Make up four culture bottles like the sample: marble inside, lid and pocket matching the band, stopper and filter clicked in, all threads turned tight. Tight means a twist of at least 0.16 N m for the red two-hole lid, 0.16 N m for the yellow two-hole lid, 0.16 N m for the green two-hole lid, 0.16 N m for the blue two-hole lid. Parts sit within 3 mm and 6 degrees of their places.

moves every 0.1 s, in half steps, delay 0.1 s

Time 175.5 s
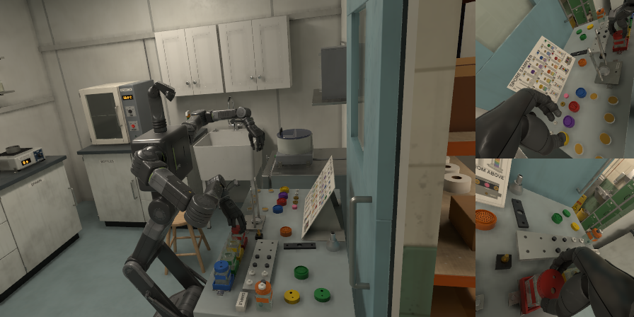C519 R479698579501600500559500419047t515515625i524577625m506577625r490543556l478542551e449643523 L511645706500600500440500580027t515474625i524433625m506432625r490460566l479461560e430603759

R500498498t502532492i498484497m500485496
R500498498500498500500t501516498i499492499m500493499
R500498498500496500500t500499500i500501500m500499500e508486500
R498498498500496500500m500501500
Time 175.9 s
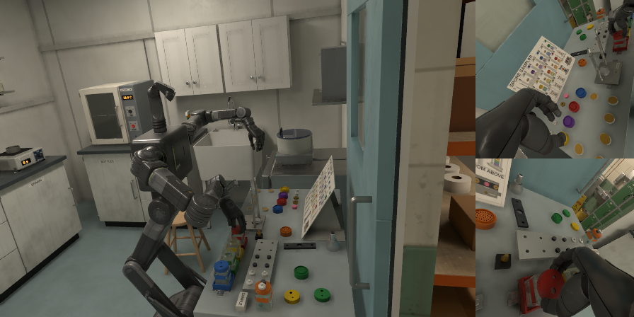C519 R479697579500600500560500420047t515515625i524577625m506577625r490543556l478542551e449643523 L511645706500600500440500580027t515474625i524433625m506432625r490460566l479461560e430603759

Rt500499500i500502500m500502500
R500500500500498500500t500499500i500502500m500502500
R500500498500494500500t500498500i500503500m500503500
R500500498500474500500t500492500i500508500m500508500r500499502l500499501
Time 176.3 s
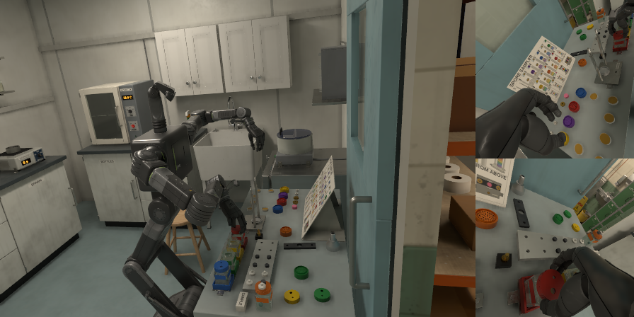C519 R479697579500600500561500421052t515512625i524579625m506579625r490543556l478542551e450641522 L511645706500600500440500580027t515474625i524433625m506432625r490460566l479461560e430603759

R500498498500450500500t500494500i500506500m500507500r500498506l501497503
R500498498500420502500t500497500r500498505l501498506e477446446
R498498498500396502500r500498504l501499504
R498500498502384500500r500499505l500500502e444424421
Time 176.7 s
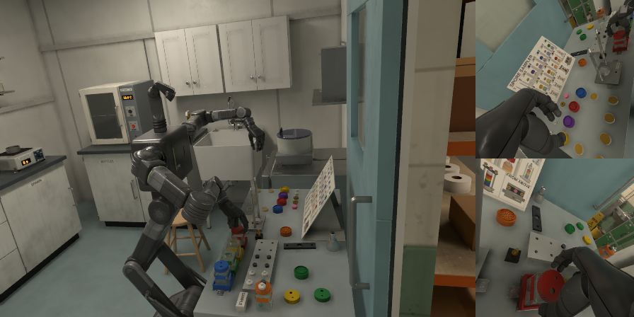C519 R479698579500600499583500444065t515506625i524586625m506586625r490541560l478540554e448636516 L511645706500600500440500580027t515474625i524433625m506432625r490460566l479461560e430603759

R498500500502380500500t500501500l500500502
R498498500502380500500r500501503e443418439
R498498500502382502500r500500502
R498498500502384502500r500500501l500500502e494400486
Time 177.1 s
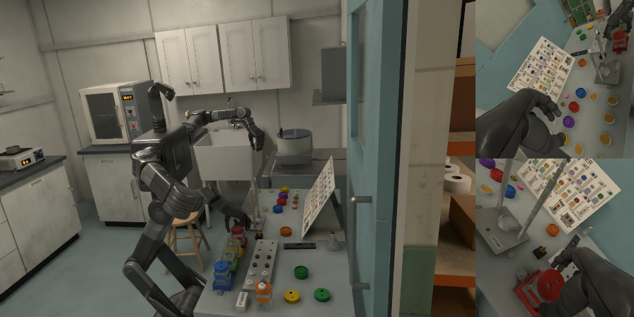C519 R479698579500600499598501521064t515507625i524586625m506586625r490540565l478540557e437621502 L511645706500600500440500580027t515474625i524433625m506432625r490460566l479461560e430603759

R500498502504390500500
R502496498504418500500
R506496496502454500500l501500501
R502498496500478500500
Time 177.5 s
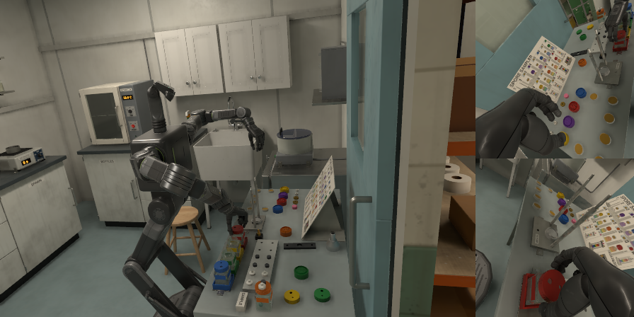C519 R478698580500600500559500581064t515507625i524586625m506586625r490540566l478540559e441600504 L511645706500600500440500580027t515474625i524433625m506432625r490460566l479461560e430603759

R498498496500484500500l501499501
R498498496500484500500e516476518
R498500498500482502500e512484512
R500500498500484500500e506498506
